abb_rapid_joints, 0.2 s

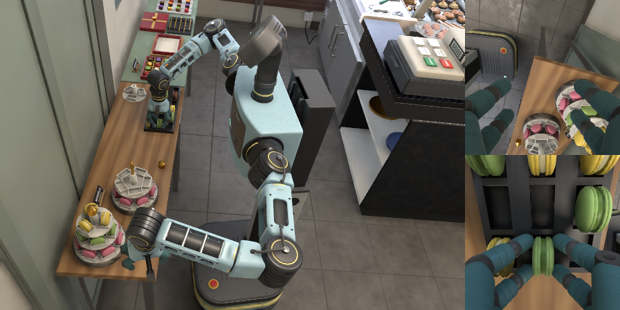R joints 47 87 -74 119 -106 67 45, 351 -374 32, 0 0 -100, -98 18 0, 19, tips 19 -17 132, 19 18 132, -19 17 131, -19 -17 131. L joints 108 86 -99 109 -76 92 30, 411 373 241, 2 -20 -98, 99 11 0, 63, tips 19 40 131, 19 -40 131, -19 -40 131, -19 40 131. Torso joints 692. Base. Camera 378 896 1203, -19 -66 -73, -98 16 11
T_ROB_R: MoveAbsJ [46.9,87.3,-74.4,118.8,-105.8,66.9,44.6], vmax, fine, tool0;
T_ROB_R: g_MoveTo 18.7;
T_ROB_R: Set_thumb [18.6,-16.6,131.7];
T_ROB_R: Set_index [18.6,18.3,131.5];
T_ROB_R: Set_middle [-18.6,17.5,131.3];
T_ROB_R: Set_ring [-18.6,-17.1,131.4];
T_ROB_L: MoveAbsJ [108.2,86.1,-98.8,108.6,-75.6,92.4,30.2], vmax, fine, tool0;
T_ROB_L: g_MoveTo 63.4;
T_ROB_L: Set_thumb [18.5,39.8,131.0];
T_ROB_L: Set_index [18.6,-39.8,131.5];
T_ROB_L: Set_middle [-18.6,-39.8,131.5];
T_ROB_L: Set_ring [-18.6,39.6,131.3];
Set_torso [692.1];
Set_base [0.0,0.0,0.0];

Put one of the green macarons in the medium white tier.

T_ROB_R: MoveAbsJ [47.0,87.3,-74.2,118.8,-105.6,67.2,44.5], vmax, fine, tool0;
T_ROB_R: g_MoveTo 3.7;
T_ROB_R: Set_thumb [18.6,-14.6,130.7];
T_ROB_R: Set_index [18.6,16.3,130.5];
T_ROB_R: Set_middle [-18.6,16.5,130.3];
T_ROB_R: Set_ring [-18.6,-15.1,131.2];
T_ROB_L: Set_thumb [18.5,39.7,131.4];
T_ROB_L: Set_index [18.6,-40.2,131.5];
T_ROB_L: Set_middle [-18.6,-40.2,131.5];
T_ROB_L: Set_ring [-18.6,40.0,131.4];
Set_base [0.0,0.1,0.0];
